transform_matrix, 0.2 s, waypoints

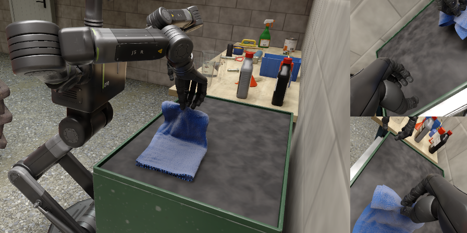R 415 -167 117, 1 1 -100, 28 96 1, 0, tips 15 36 126, 22 51 126, 8 51 127, -13 47 122, -28 49 109. L 333 49 124, -3 0 -100, -99 16 3, 30, tips 15 -24 125, 21 -69 125, 4 -70 125, -12 -70 121, -27 -72 109. Camera 581 -944 438, -22 88 -42, 96 27 7
right matrix: -0.961 0.277 0.006 0.415 0.277 0.961 0.007 -0.167 -0.004 0.008 -1.000 0.117; gripper: 0.000; thumb: 0.015 0.036 0.126; index: 0.022 0.051 0.126; middle: 0.008 0.051 0.127; ring: -0.013 0.047 0.122; little: -0.028 0.049 0.109
left matrix: -0.158 -0.987 -0.034 0.333 -0.987 0.158 0.003 0.049 0.002 0.035 -0.999 0.124; gripper: 0.030; thumb: 0.015 -0.024 0.125; index: 0.021 -0.069 0.125; middle: 0.004 -0.070 0.125; ring: -0.012 -0.070 0.121; little: -0.027 -0.072 0.109

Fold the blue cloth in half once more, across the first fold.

right matrix: -0.959 0.284 0.002 0.412 0.284 0.959 0.008 -0.219 0.000 0.008 -1.000 0.095; thumb: 0.020 0.076 0.105; index: 0.018 0.029 0.115; middle: 0.005 0.040 0.121; ring: -0.013 0.048 0.122
left matrix: -0.159 -0.986 -0.039 0.333 -0.987 0.159 0.005 0.049 0.001 0.039 -0.999 0.124; little: -0.028 -0.072 0.109
